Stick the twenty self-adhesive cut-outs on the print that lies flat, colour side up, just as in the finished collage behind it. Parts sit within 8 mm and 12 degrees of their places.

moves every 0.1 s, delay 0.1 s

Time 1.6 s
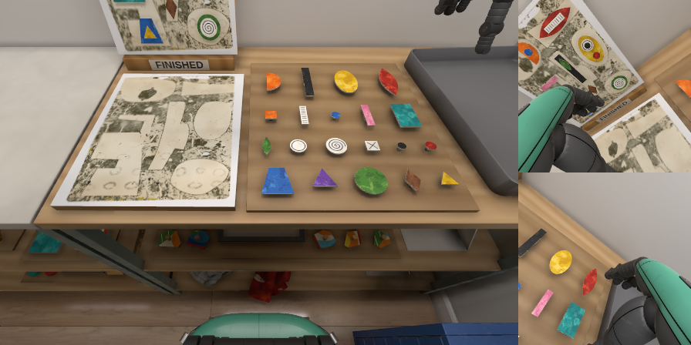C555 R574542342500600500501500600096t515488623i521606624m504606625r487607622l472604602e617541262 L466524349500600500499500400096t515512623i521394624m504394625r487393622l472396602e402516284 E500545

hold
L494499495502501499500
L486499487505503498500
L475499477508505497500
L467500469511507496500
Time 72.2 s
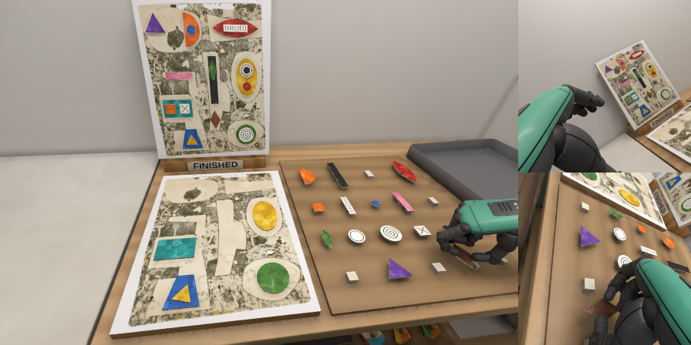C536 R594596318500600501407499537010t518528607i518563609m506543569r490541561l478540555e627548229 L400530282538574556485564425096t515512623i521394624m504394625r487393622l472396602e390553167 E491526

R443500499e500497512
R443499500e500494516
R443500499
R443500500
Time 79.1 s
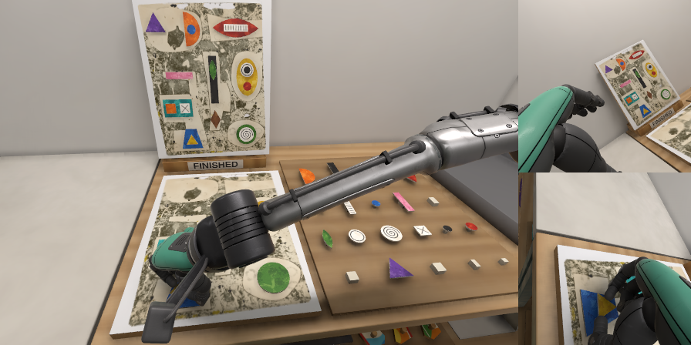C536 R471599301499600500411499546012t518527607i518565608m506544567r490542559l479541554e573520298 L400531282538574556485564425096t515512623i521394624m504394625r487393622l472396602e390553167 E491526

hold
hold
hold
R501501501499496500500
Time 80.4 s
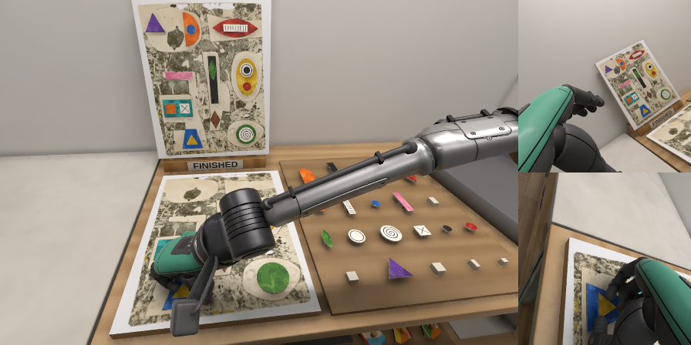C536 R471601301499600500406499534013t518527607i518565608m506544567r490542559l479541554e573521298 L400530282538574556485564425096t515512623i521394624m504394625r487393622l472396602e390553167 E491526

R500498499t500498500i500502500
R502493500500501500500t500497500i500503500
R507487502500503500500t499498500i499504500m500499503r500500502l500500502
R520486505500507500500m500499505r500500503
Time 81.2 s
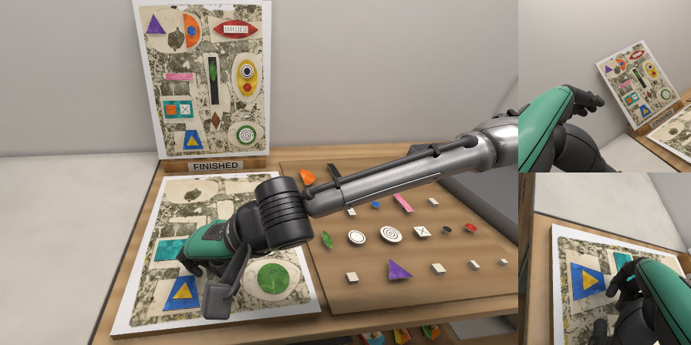C536 R485597305499600500412499548017t517524607i517569608m506544572r490542562l478541556e587519293 L400531282538574556485564425096t515512623i521394624m504394625r487393622l472396602e390553167 E491526

R554500514500517499500r500500502e544508469
R554500514500517499500r500499501l500499501e545515465
R554500514500517500500r500499501e543524461
R555500514500517499500r500499501e539525458
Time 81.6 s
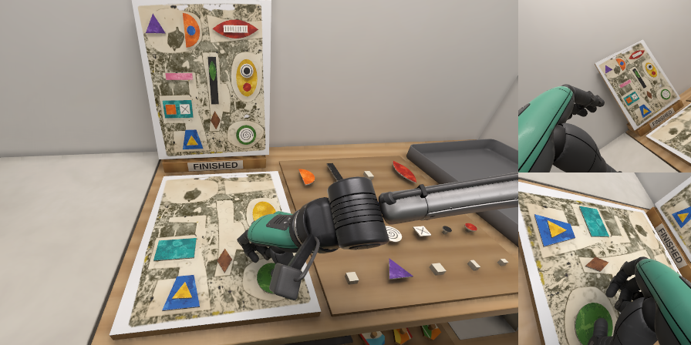C536 R504596310499600500425499566017t517524606i517569608m506543574r490542564l478541558e606524279 L400531282538574556485564425096t515512623i521394624m504394625r487393622l472396602e390553167 E491526

R555500514500516499500l501499501e532526456
R554500515500516499500r500499501
R555500515500517499500
R555500515500517499500
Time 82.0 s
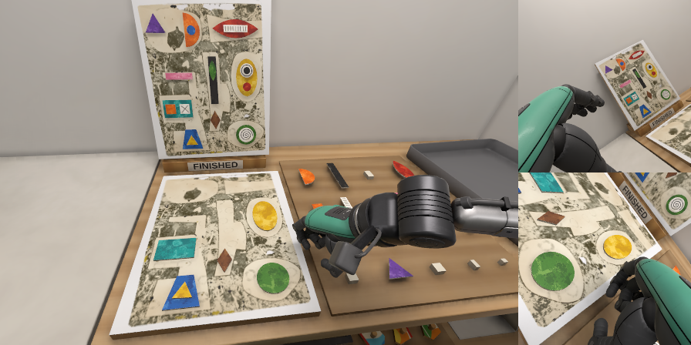C536 R530596317499600500445499584017t517524606i517569608m506543574r490541565l479539559e621535260 L400531282538574556485564425096t515512623i521394624m504394625r487393622l472396602e390553167 E491526

R554500514500517499500
R554500514500517500500
R554500514500517500500
R554500515500517499500
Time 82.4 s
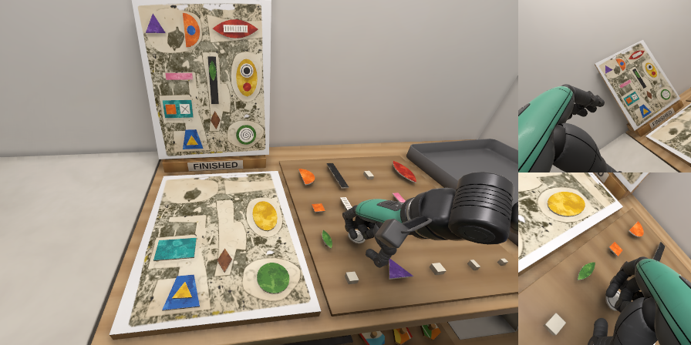C536 R551596322499600500465499594017t517524606i517569608m506543574r490540566l479539559e626542243 L400531282538574556485564425096t515512623i521394624m504394625r487393622l472396602e390553167 E491526

R554500515500517499500e501511479
R554500515500517499500e501510482
R554500514500517499500e500509486
R554499514500517499500
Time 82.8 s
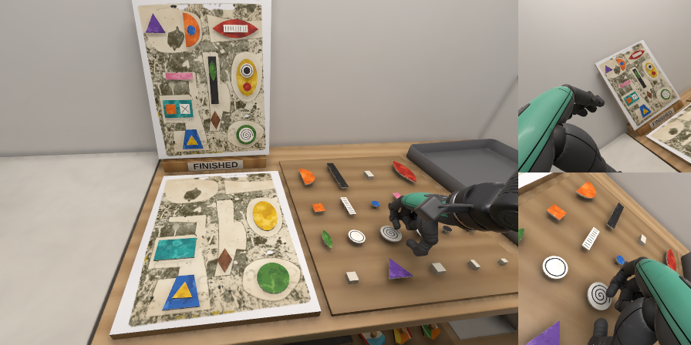C536 R577596329499600500492499600017t517524606i517569608m506543574r490540566l479539559e627547234 L400531282538574556485564425096t515512623i521394624m504394625r487393622l472396602e390553167 E491526

R554499515500517500500
R553500515500517500500
R553501514500517499500
R549503513500515499500
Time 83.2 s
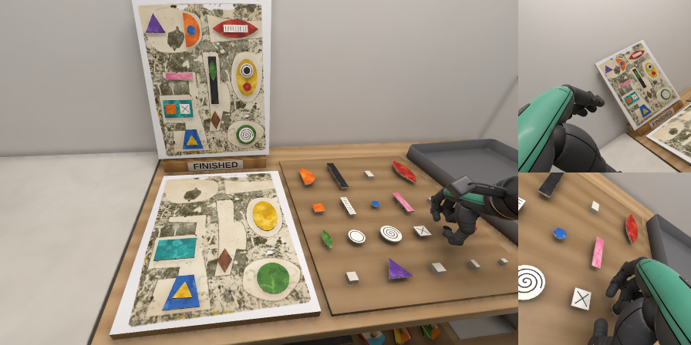C536 R600596335498600500517500598017t517524606i517569608m506543574r490540566l479539559e627548231 L400531282538574556485564425096t515512623i521394624m504394625r487393622l472396602e390553167 E491526

R543506512501514499500e500500504
R530510508501511499500e499502506
R517512504500507499500
R507509502
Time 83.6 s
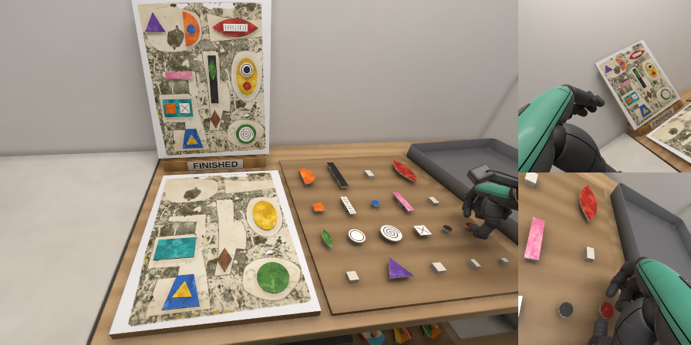C536 R618599339499600501537500593017t517524606i517569608m506543574r490540566l479539559e627547232 L400530282538574556485564425096t515512623i521394624m504394625r487393622l472396602e390553167 E491526

R502508500
hold
hold
hold
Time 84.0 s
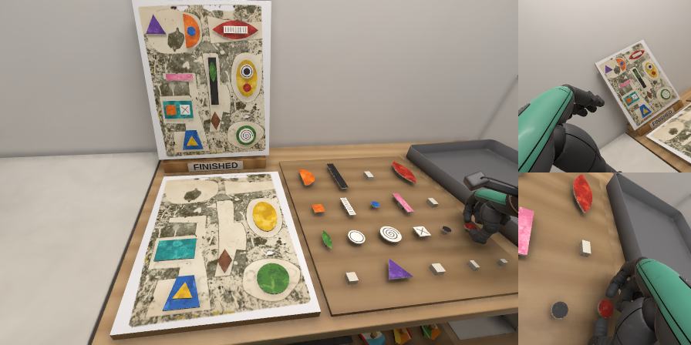C536 R619603340499600500539500592017t517524606i517569608m506543574r490540566l479539559e627547234 L400531282538574556485564425096t515512623i521394624m504394625r487393622l472396602e390553167 E491526

hold
Rt500502500i500497499
R500500500t501505501i501495500
Ri501495500
Rt500503500i500495500
Rt500502500i501495500
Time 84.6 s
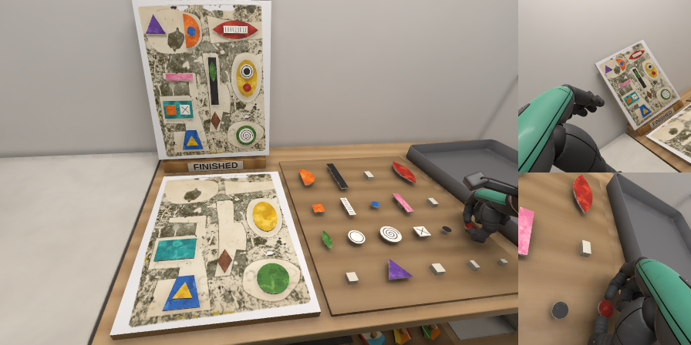C536 R619603340500600501539500592011t518528607i518565608m506543574r490540566l479539559e627547233 L400531282538574556485564425096t515512623i521394624m504394625r487393622l472396602e390553167 E491526

Ri501495500
Rt500502500i500500499
Rt500499499i500499499
Rt500501498i500497498m500500498r500500499l500500499
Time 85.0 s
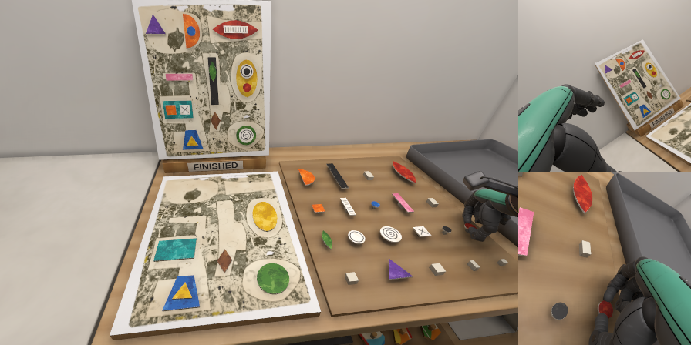C536 R619602340500600501539500592008t517530607i518563608m506543574r490540566l479539559e627547233 L400531282538574556485564425096t515512623i521394624m504394625r487393622l472396602e390553167 E491526

Rt500501499m500500497r500500497l500500498
Rm500500497l500500497
R501498500m500500497r500500497
R500496500m500500497r500501498l500501498
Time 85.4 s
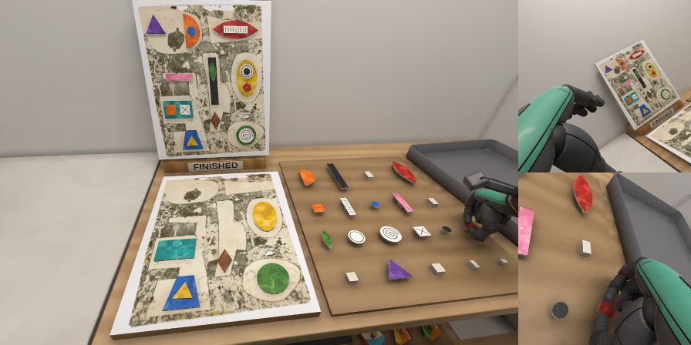C536 R619602340500600501539500592008t517530607i518562607m506544571r490540563l478539557e627547234 L400531282538574556485564425096t515512623i521394624m504394625r487393622l472396602e390553167 E491526

R498491500r500501498
R493487500
R480488500
R466491501
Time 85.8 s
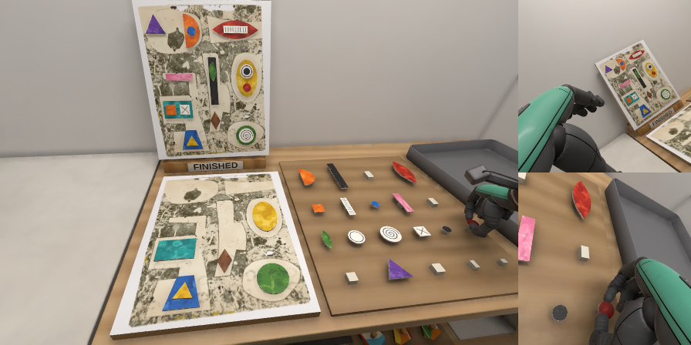C536 R617599340500600501539499592008t517530607i518562607m507544568r490541561l478540555e627547233 L400531282538574556485564425096t515512623i521394624m504394625r487393622l472396602e390553167 E491526

R454495501
R448498500
R446499500
R445499501
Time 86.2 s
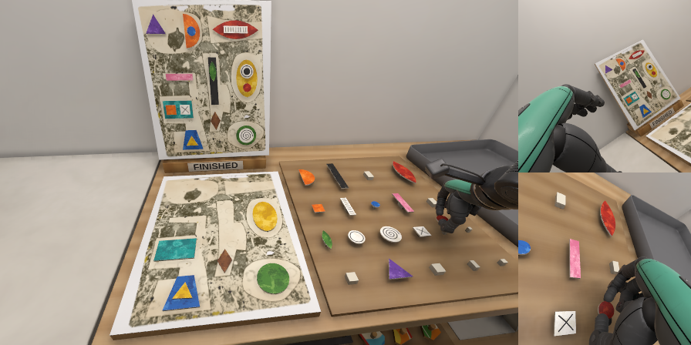C536 R598597340500600501539500592008t517530607i518562607m507544568r490541561l478540555e627544239 L400531282538574556485564425096t515512623i521394624m504394625r487393622l472396602e390553167 E491526

R445499501
R445500501
R446500501
R446500500e482481542
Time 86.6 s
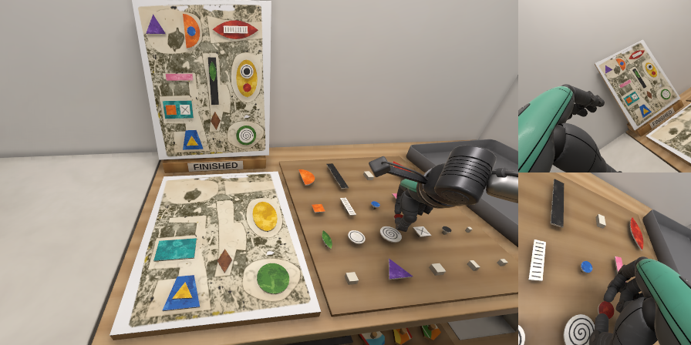C536 R575597341500600500539500592008t517530607i518562607m507544568r490541561l478540555e624538253 L400531282538574556485564425096t515512623i521394624m504394625r487393622l472396602e390553167 E491526

R446500500500501500500
R446498501
R445499501
R446500501e464486540
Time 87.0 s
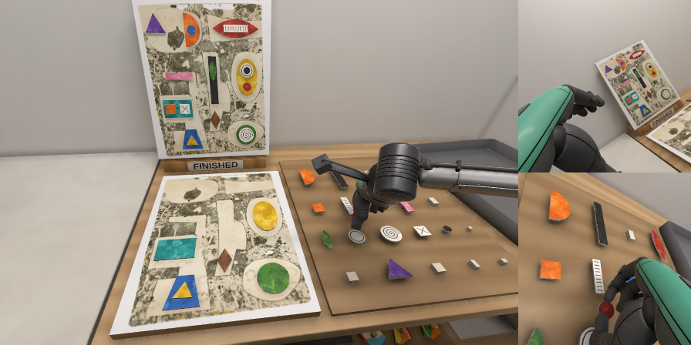C536 R554596341500600500540500592008t517530607i518562607m507544568r490541561l478540555e615531271 L400531282538574556485564425096t515512623i521394624m504394625r487393622l472396602e390553167 E491526

R446500500e461487537
R446499501e458490534
R445500501e456493531
R446501500
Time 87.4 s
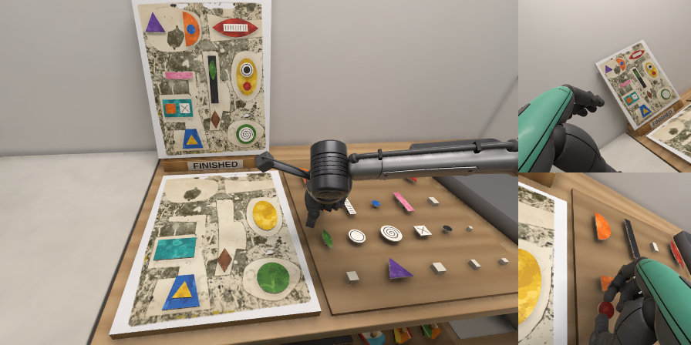C536 R528596341500600500540500592008t517530607i518562607m507544568r490541561l478540555e598525287 L400530282538574556485564425096t515512623i521394624m504394625r487393622l472396602e390553167 E491526

R450503500
R457506500
R471510500
R484512500e485504506
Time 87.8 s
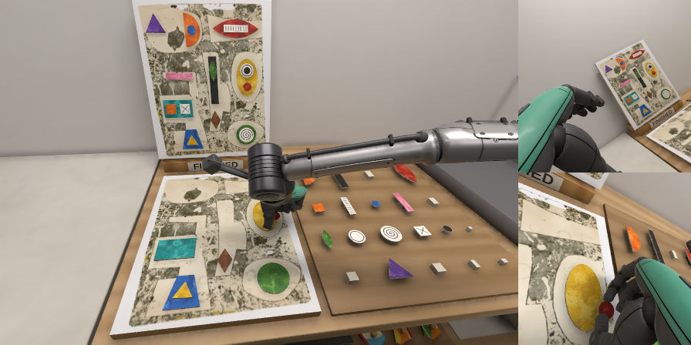C536 R509598341500600500540500592008t517530607i518562607m507544568r490541561l478540555e580526297 L400531282538574556485564425096t515512623i521394624m504394625r487393622l472396602e390553167 E491526

R494508500e494500502
R498502500
R500500500
hold
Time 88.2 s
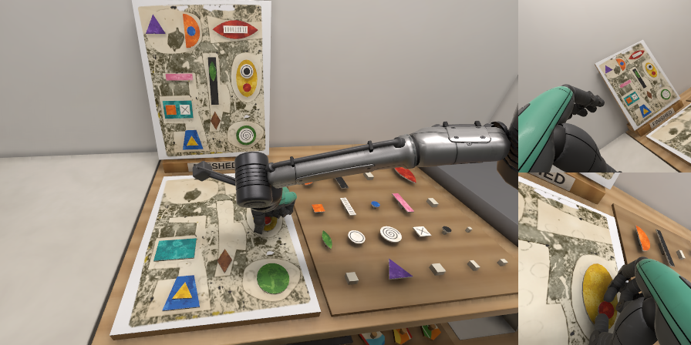C536 R506602341499600500540500592008t517530607i518562607m507544568r490541561l478540555e575527299 L400531282538574556485564425096t515512623i521394624m504394625r487393622l472396602e390553167 E491526

hold
R500501501500500501500
R500503501500499501500
hold
R500501500
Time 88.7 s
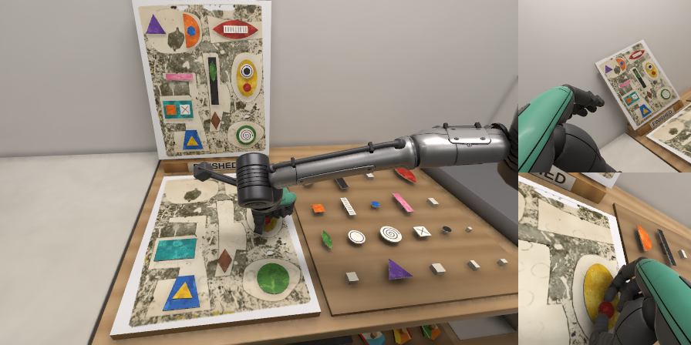C536 R506602342499600500540501592008t517530607i518562607m507544568r490541561l478540555e576528299 L400531282538574556485564425096t515512623i521394624m504394625r487393622l472396602e390553167 E491526

hold
hold
hold
R500500500i500499500
